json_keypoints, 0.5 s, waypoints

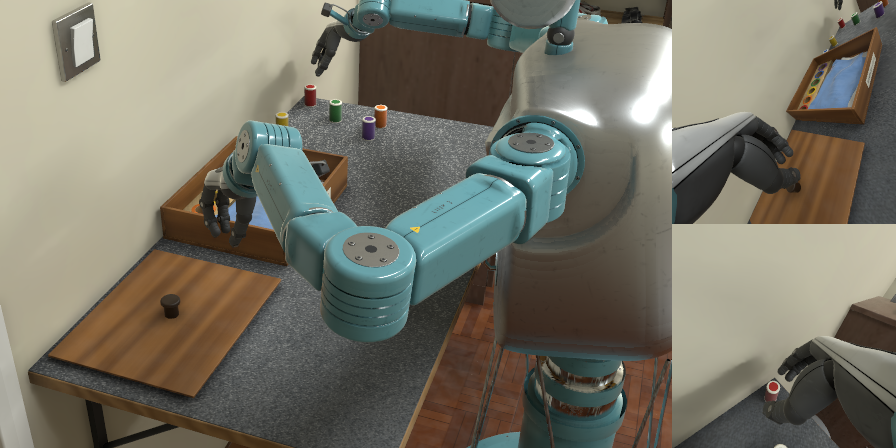R 679 -482 113, 42 21 -88, 45 -89 0, 44, tips 15 18 124, 21 76 126, 4 76 125. L 513 264 153, 10 0 -99, -85 51 -9, 18, tips 15 -31 124, 21 -64 125, 4 -64 125. Base. Camera -25 1221 845, 31 -79 -53, -93 -37 1
{"right": {"points": [628.5, -507.2, 218.3, 664.7, -453.2, 112.5, 693.6, -510.0, 112.6], "thumb": [14.9, 17.6, 124.3], "index": [20.9, 76.2, 125.6], "middle": [3.8, 76.3, 125.1]}, "left": {"points": [500.4, 263.6, 272.5, 496.6, 273.6, 151.5, 529.2, 254.0, 154.9], "thumb": [15.2, -30.6, 124.1], "index": [21.2, -63.8, 125.4], "middle": [4.0, -63.7, 125.3]}, "base": [0.0, 0.0, 0.000]}

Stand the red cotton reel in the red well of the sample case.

{"right": {"points": [647.9, -527.3, 160.3, 695.4, -475.7, 57.9, 717.4, -535.8, 57.7], "thumb": [15.0, 17.3, 124.3], "index": [20.9, 76.3, 125.6], "middle": [3.9, 76.4, 125.1]}, "left": {"points": [500.3, 263.7, 272.4, 496.3, 273.8, 151.4, 529.3, 253.9, 154.8], "thumb": [15.3, -29.8, 124.3], "index": [21.1, -64.1, 125.9]}, "base": [0.0, -0.2, 0.000]}
